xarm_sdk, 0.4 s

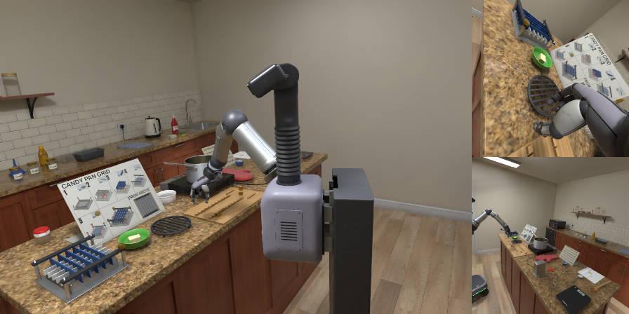R 477 -376 128, 0 1 -100, 96 27 0, 24, tips 12 14 104, 13 65 105, 6 36 62, -8 34 55. Base. Camera -48 826 657, 27 -93 -26, -96 -26 -8
arm.set_servo_cartesian([477.0, -375.6, 128.1, -179.9, -0.6, 105.8])
arm.set_gripper_position(253)
arm.move_thumb(12.3, 14.0, 104.0)
arm.move_index(12.8, 64.9, 105.4)
arm.move_middle(5.5, 36.3, 61.9)
arm.move_ring(-8.5, 34.2, 55.2)
base.move(0.0, 0.0, 0.0)

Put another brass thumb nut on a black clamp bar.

arm.set_servo_cartesian([450.6, -442.2, 106.6, -179.9, -0.1, 134.6])
arm.set_gripper_position(252)
arm.move_thumb(12.4, 14.0, 103.9)
arm.move_index(12.7, 65.1, 105.5)
arm.move_middle(5.5, 36.6, 61.4)
arm.move_ring(-8.4, 34.2, 54.6)
base.move(0.0, 0.1, 0.0)
